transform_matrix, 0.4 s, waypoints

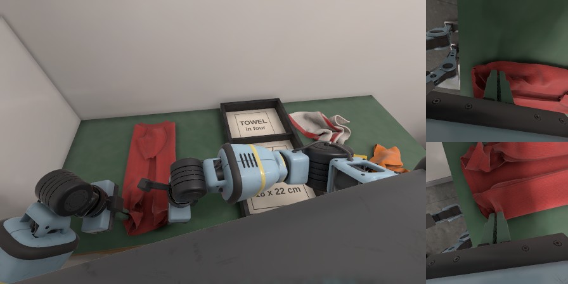R 343 43 840, 11 29 -95, 99 -15 7, 3. L 365 178 841, 7 -17 -98, 99 -13 9, 3. Base. Head -15 52. Camera 130 -19 1398, 59 -16 -79, -26 -97 0
right matrix: 0.122 0.986 0.111 0.343 0.944 -0.150 0.294 0.043 0.307 0.068 -0.949 0.840; gripper: 0.003
left matrix: 0.139 0.988 0.065 0.365 0.978 -0.127 -0.166 0.178 -0.156 0.087 -0.984 0.841; gripper: 0.003
base: 0.000 0.000 0.000
head: -0.263 0.909

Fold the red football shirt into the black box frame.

right matrix: 0.123 0.982 0.140 0.347 0.945 -0.159 0.286 0.042 0.303 0.097 -0.948 0.852; gripper: 0.005
left matrix: 0.143 0.985 0.097 0.371 0.977 -0.125 -0.171 0.177 -0.156 0.119 -0.981 0.853; gripper: 0.005
